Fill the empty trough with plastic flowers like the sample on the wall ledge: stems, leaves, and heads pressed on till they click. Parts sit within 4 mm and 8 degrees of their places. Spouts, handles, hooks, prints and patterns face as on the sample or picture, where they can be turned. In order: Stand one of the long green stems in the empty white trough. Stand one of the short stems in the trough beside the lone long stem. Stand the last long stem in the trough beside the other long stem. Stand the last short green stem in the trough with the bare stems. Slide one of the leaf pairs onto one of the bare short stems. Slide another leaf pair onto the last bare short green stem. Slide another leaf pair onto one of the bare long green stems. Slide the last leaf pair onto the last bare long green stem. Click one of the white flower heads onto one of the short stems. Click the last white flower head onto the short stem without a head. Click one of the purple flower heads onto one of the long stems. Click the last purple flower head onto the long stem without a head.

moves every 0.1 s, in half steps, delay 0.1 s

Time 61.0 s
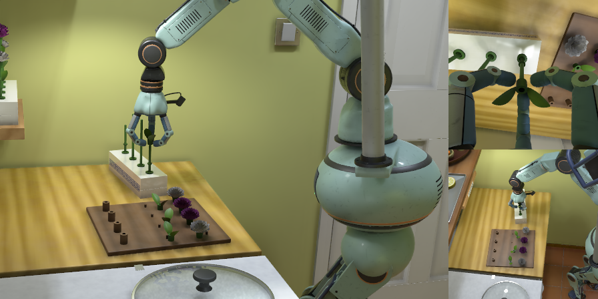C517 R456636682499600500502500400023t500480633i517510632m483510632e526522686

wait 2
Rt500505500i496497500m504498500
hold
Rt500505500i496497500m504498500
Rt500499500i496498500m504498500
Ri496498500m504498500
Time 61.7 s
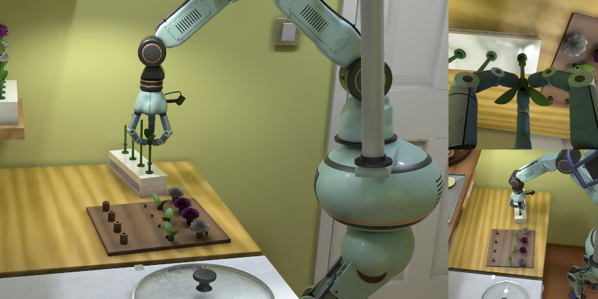C517 R456636682499600500502500400015t500485633i513507632m486508633e526521686

Ri499500500m502499500
Rt500505497i495498496m504497496
Rt500509495i491495492m509495492
Rt500511494i487493490m512493490
hold
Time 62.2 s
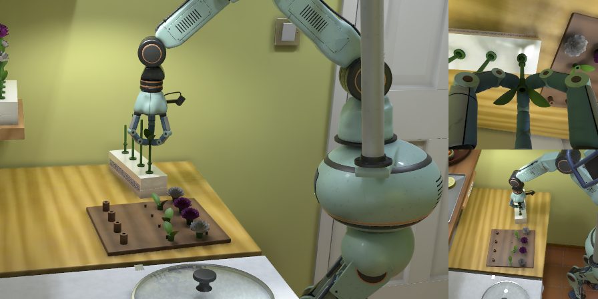C517 R456636682500600500502500400009t500486631i510506631m490506631e526522686

Rt500508495
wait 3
R500500500
R500502500t500506496i491495493m509495494
R500508500t500505497i493496495m507496495
R502512499
R502512499t500506497i491495494m508496495
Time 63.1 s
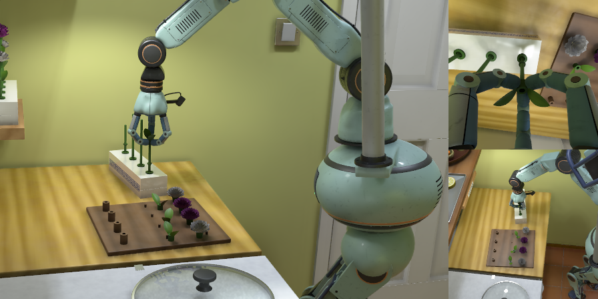C517 R456636682499600500502500400008t500487631i510506631m490506631e526522686

R502512499t500507496i490495493m509495494
Rt500508495i489494492m510495494
hold
hold
R501504502498500501500
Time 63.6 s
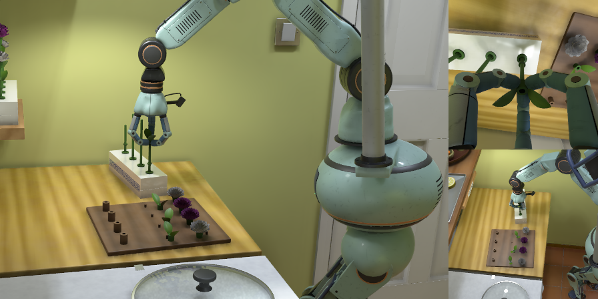C517 R456637682499600500502500400008t500487631i510506631m490506630e526522686

R505500504496500505500
R505498504492500507500
R505500504494500506500
R501504502
R500508500502500499500
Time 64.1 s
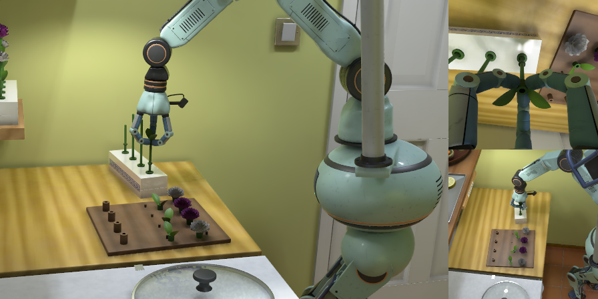C517 R457637683495600496503496400008t500487631i510506631m490506630e527520687

R499514498502500496500
R498518497502500496500
R498518497
Ri490494494m508495497
hold
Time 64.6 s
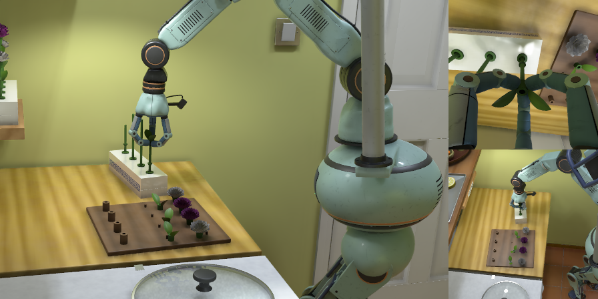C517 R456638682496600498502498400007t500487630i509506630m491506629e526521687

hold
hold
hold
hold
hold
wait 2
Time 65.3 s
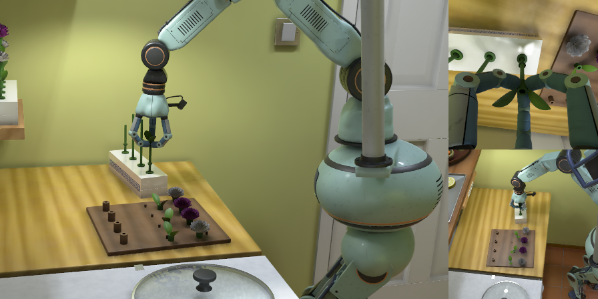C517 R456638682496600498502498400008t500487630i509506630m491506630e526521687

Rt500509495i489494492m509494496
R500512500t500509494i488493491
R500516500m510494495
R502520499501500497500
R502522499
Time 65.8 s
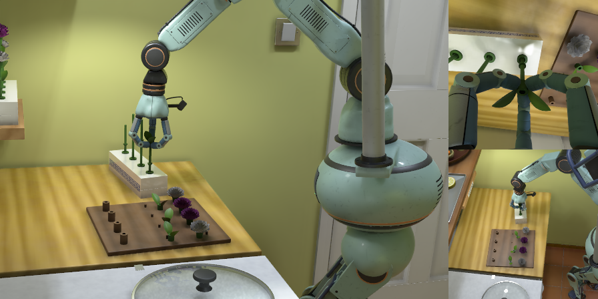C517 R456639682496600498502498400007t500487630i509506630m491507629e526522687

R499524498m509494497
R500524500
R502526499
R502526499501500497500
R502526499
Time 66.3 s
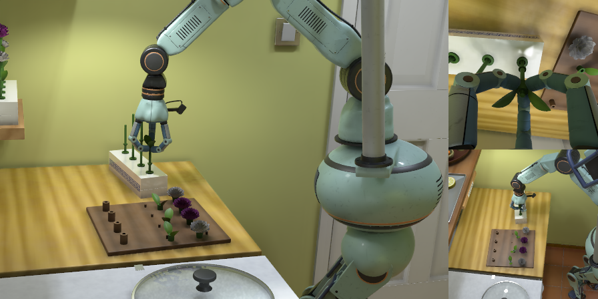C517 R456642682497600498502498400007t500487630i509507630m491506629e524523686

R500524500
R500524500502500499500
R502526499
R502526499
R502526499501500497500
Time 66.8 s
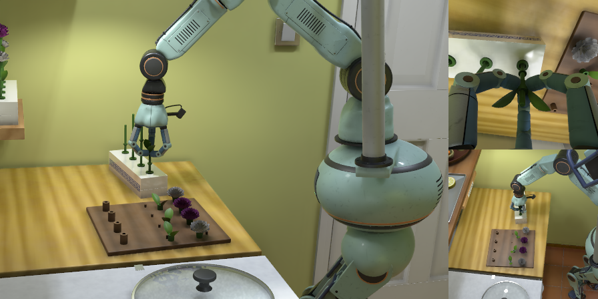C517 R456645682497600499502499400007t500487630i509507630m491506629e523525686

R502526499
R502524499
R500524500t500510494i489492492m508494498
R500526500501500497500
R502526499
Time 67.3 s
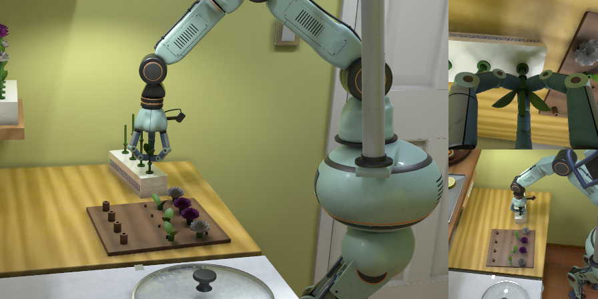C517 R456648682498600500502500400007t500487630i509507630m491506629e521527686

R502526499
R502526499
R500524500
R500520500
R499500498t500509496m511492493
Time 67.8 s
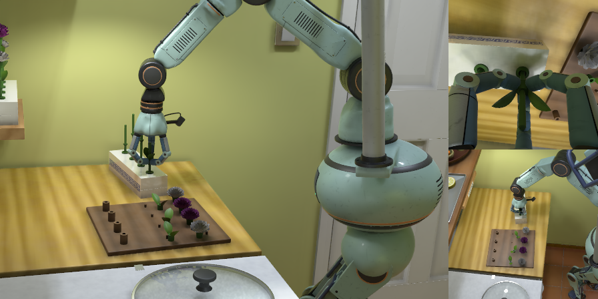C517 R456650682498600500502500400007t500487630i509507630m491506629e520529686

hold
hold
hold
hold
hold
R502506499500500507500
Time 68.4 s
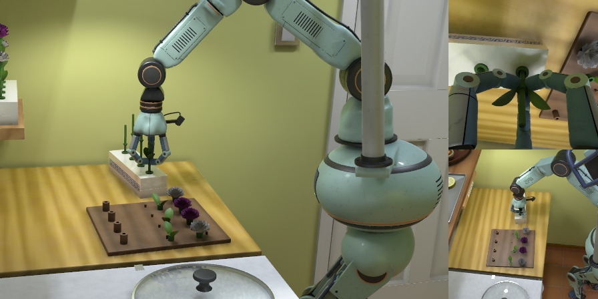C517 R456650682499600500502500400007t500487631i509506631m491506630e520529686

R502510499496500514500
R503514501
R502518499499500503500
R502520499
hold
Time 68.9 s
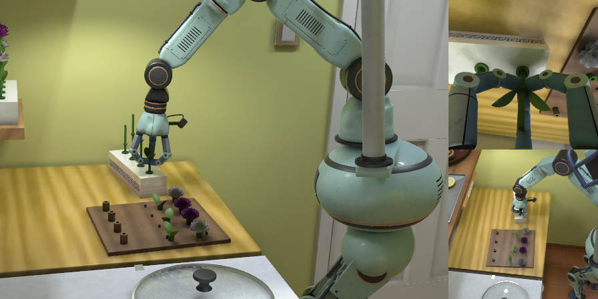C517 R456650682492600499502499400007t500487630i509506630m491506629e522527686

hold
R502510499t500504498i494496496m506496497
R502504499t500500501i499500500m501500500
R502502499t500498500i502501500m499501500
Rt500496500i503502500m497502500
R500502500t500490501i511506501m489506502
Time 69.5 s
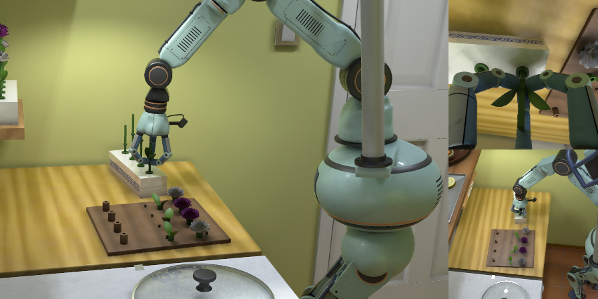C517 R456650682493600499502499400009t500485631i510507630m491506629e522526686

Rt500485503i514507502m483509504
Rt500490502m482510504
Rt500496501m484509504
Rm494503502
Rm502499501
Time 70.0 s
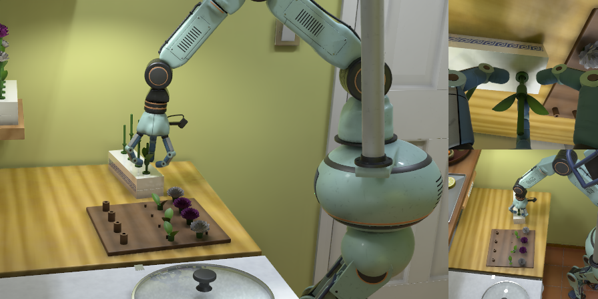C517 R456650682493600498502499400043t500471633i524514632m473516632e522526686

Rm505497500
hold
R501496502
R500490504
R501478506
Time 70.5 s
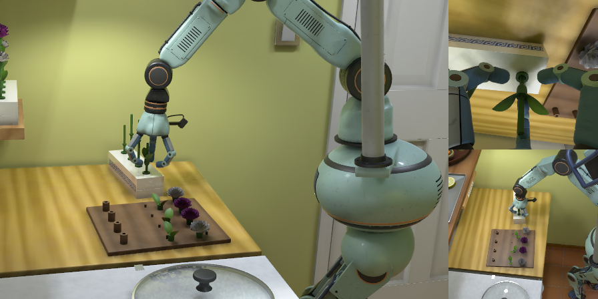C517 R456650682493600498502499400041t500472633i525515632m475515633e522526686

R500460504
R501444497500498500500
R503432489500494500500
R504436479502488499500t500501500i499499500m501499500
R506452467502480496500t500504498i495497498m505497498
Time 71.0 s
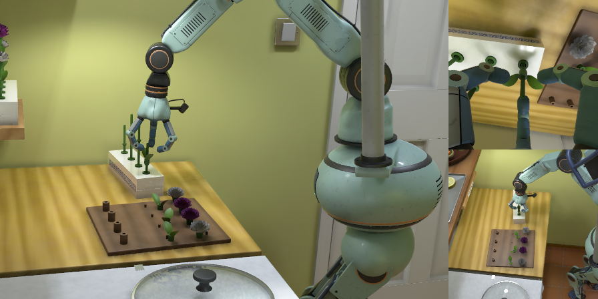C517 R457638682492600498504499400041t500472633i525515632m475515633e528519686

R508476454502474496500t500502499i499499499m502499499
R509498444502470496500t500504498i495497498m505497497
R514518439502466496500t500500501i500500501m501499500
R513534437502466496500t500502499i496498499m504498499
R512546436502464496500t500498501i502501502m497501502
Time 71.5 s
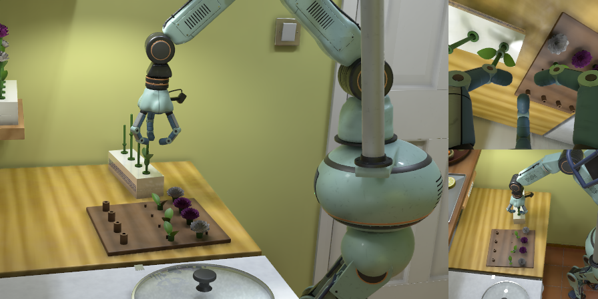C517 R459633669495600500529501404032t500476631i521512631m480512630e530517680

R512558436501464497500
R512564440501468497500m497502502
R511566450501472497500
R508560461501478497500
R505546476499488498500
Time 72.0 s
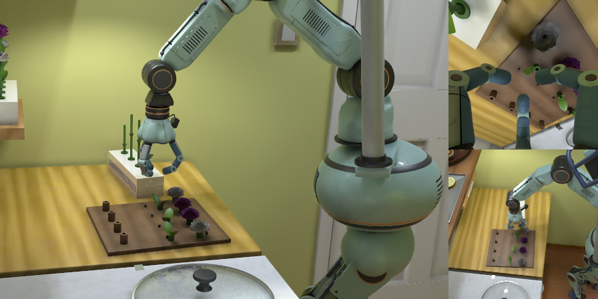C517 R463649653499600501558501418036t500474632i522513633m478513633e523526671

R502528492
R501510497
R500502500
hold
R500500500500498500500
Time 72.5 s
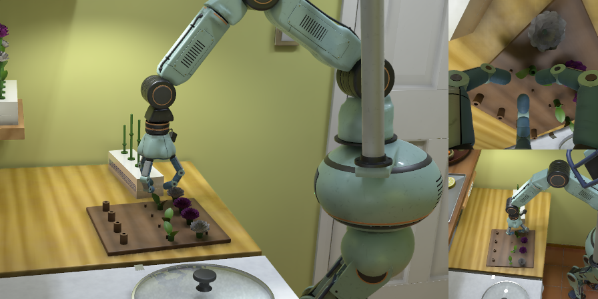C517 R463655649500600500562501422036t500474632i522513633m478513633e521531669

hold
hold
R501502497500490500500t500498500i502501500m498501500
R501504495500480500500
R500504491500472500500
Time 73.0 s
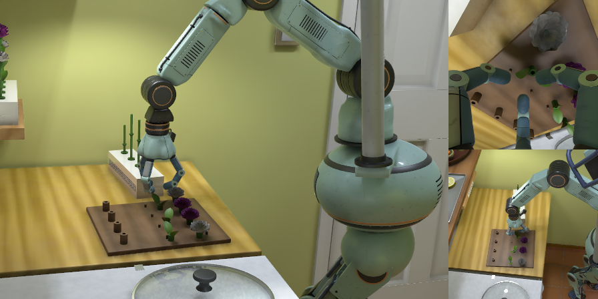C517 R463656649500600500567501426038t500473632i523513633m477514633e521531668

R500506488500468500500
R500518493500476500500
R501528497500488500500
R502528499
R502524499500498500500
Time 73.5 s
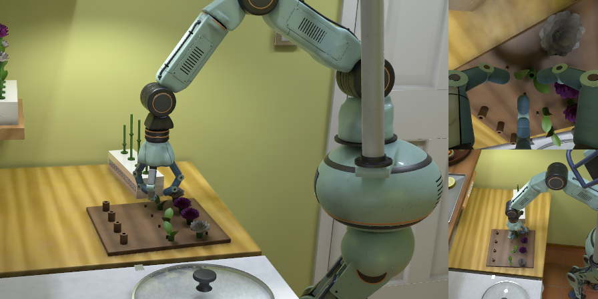C517 R463660647500600501580501440040t500472632i524514633m476514633e519533667

R506520499
R511518499t500506500i496497500m504497500
R512516498500498500500
R512514498i496498500m505497500
R511516499t500503501i495498500m505498500
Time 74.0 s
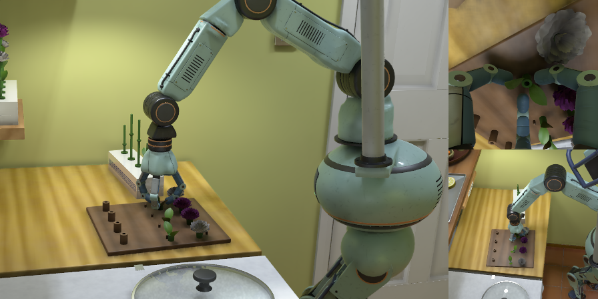C517 R466665647500600501581501442031t500477632i521512633m479512633e518536666

R507516500i495498500m505498500
R504510500t500503500i496497500m505497500
Rt500504500i496497500m505497500
Rt500504500i496497500m505497500
Rt500504500i495498500m505497500
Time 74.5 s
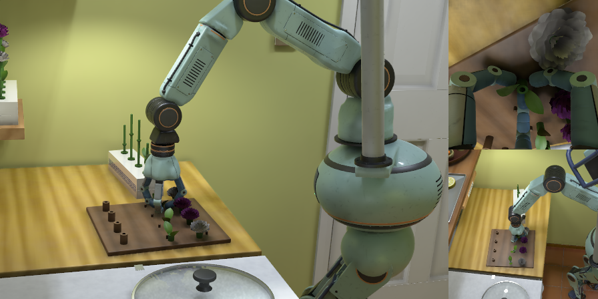C517 R467668646500600501581501442018t500482633i515508633m486508633e517537665

Rt500504500i495498500m505497500
Rt500505500i495497500m505497500
Rt500500499i499499499m501499499
R500498500t500502497i496497496m504497496
R500488500t500504496i493496494m507496494
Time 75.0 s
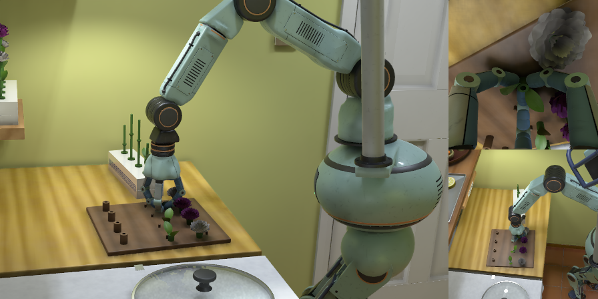C517 R467668646500600501581501442011t500485633i512506634m490506634e517537665

R500474500t500506496i492496493m508496493
R499454503i492496495m508496495
R497434506
R490418519500502500500
R487410533500504500500
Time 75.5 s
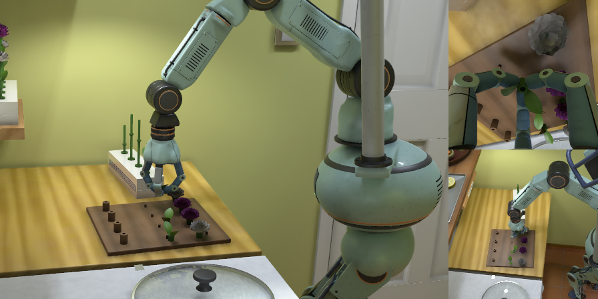C517 R467656648499600500581501441008t500486632i510506632m491505632e521530667

R479410549500508500500
R475418558500510500500
R471428570500510500500
R466434577502510499500
R465444580502512499500
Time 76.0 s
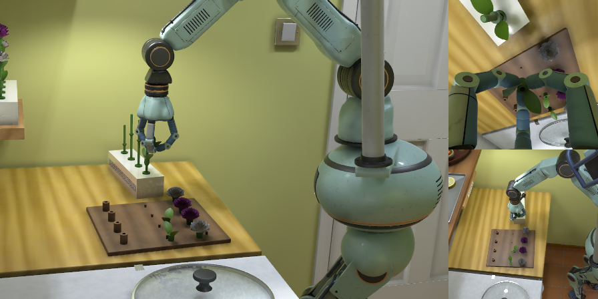C517 R460633663499600500576501435008t500486631i510506632m491505632e529519677

R462450586500514500500
R463460588500514500500
R462466591502514499500
R460472595502514499500
R460478595500514500500
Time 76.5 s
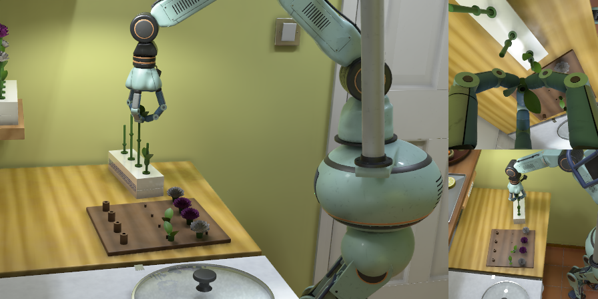C517 R450620688500600501567501426008t500486631i510506632m491505632e528519687

R459486597500514500500
R458496595501514502500
R458508595501514502500
R462520591502514499500
R470536572502512499500
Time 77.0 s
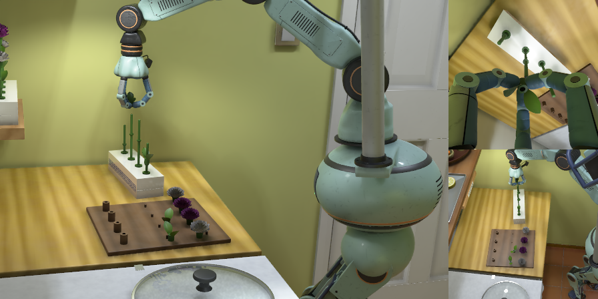C517 R439619714500600500556500417008t500486631i510506632m491505632e521529698

R477546552501508502500
R488542528501504502500
R495534512
R497518502
Rt500504499i493496495m508497495
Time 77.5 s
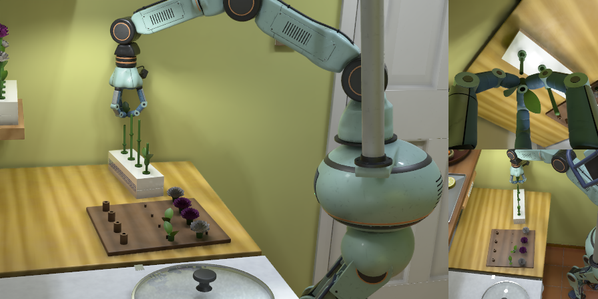C517 R434629725500600501552501414008t500486631i510506632m491505632e515541705

hold
R502500499
hold
R500502500500498500500t500505497i492495494m509495494
R500512500498492497500t500507495i489494491m511494491
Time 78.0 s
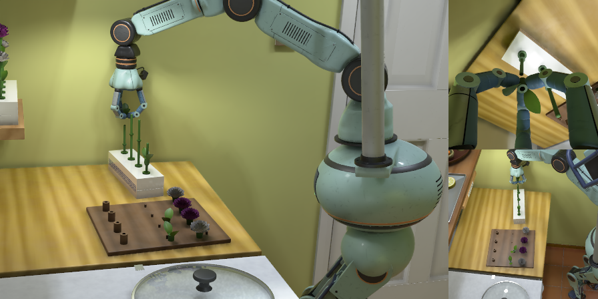C517 R434629724500600501552501415008t500486632i510506632m491505632e515541705

R500522500494484494500
R500526500494486494500
R500522500498492497500
R500520500
R499518498
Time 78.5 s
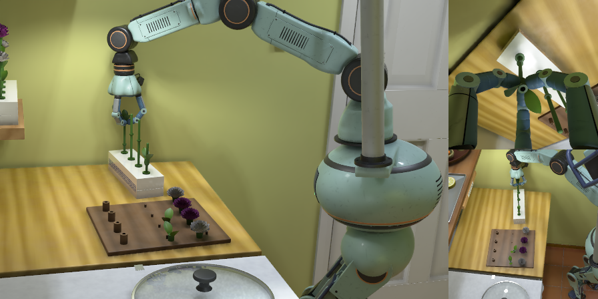C517 R435635724504600498560496420007t500487631i510505632m491505632e513546706

R500518500
R500518500
R502516499i490494494m509493494
R502514499
Ri492494496m508493495
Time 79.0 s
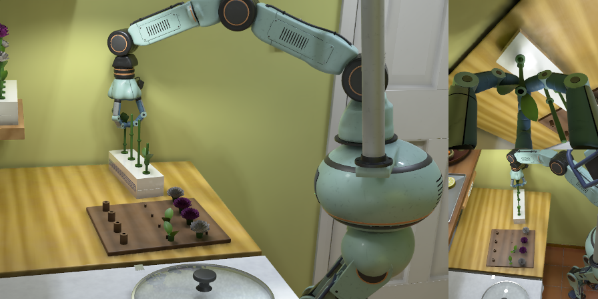C517 R435637724503600498560497420006t500486631i508505629m493505629e512548706

hold
R500512500t500506497i494495497m506495496
R500506500t500502499i498498499m502498499
R500500500500500500500t500499500i501500500m499500500
R500498500501500502500t500497500i502501500m498501500
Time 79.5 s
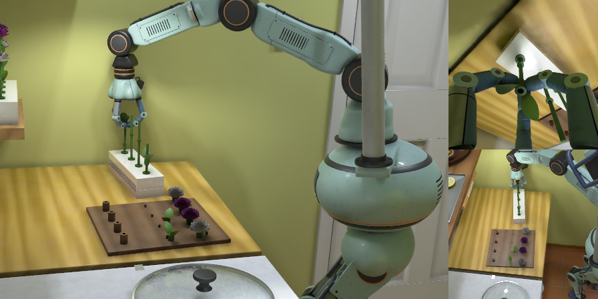C517 R435637724503600498560497420008t500484631i509506630m492506630e512548706

R501496502503500505500m498501500
R501494502503500505500
R501492502503500505500i501501500m499501500
hold
R500496500t500500499
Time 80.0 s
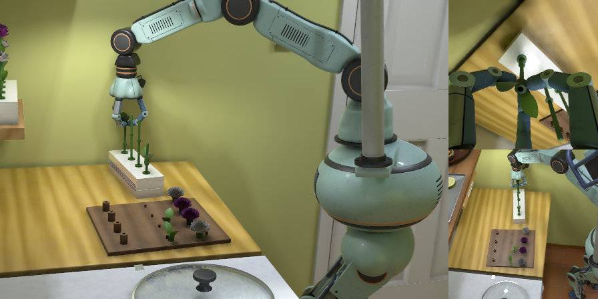C517 R435636725499600501560501420014t500481632i511507630m489507631e514544705

hold
Rm501499499
Rt500500501i499499503m497500502
hold
R500502500i498498502
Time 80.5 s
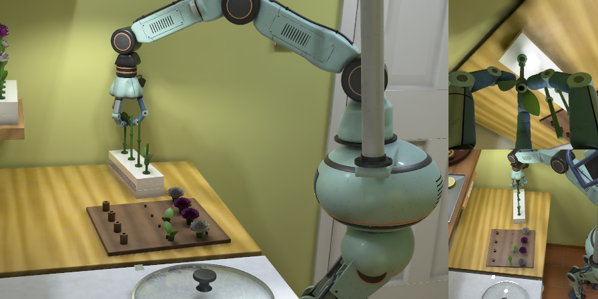C517 R435635725499600501560501420015t500481632i511507632m488508631e514543705

Ri496497500
R500504500i496497500
R500504500t500501500i500499500
R500506500t500505498i496498496m505497497
R500508500t500507497i494497494m508496495
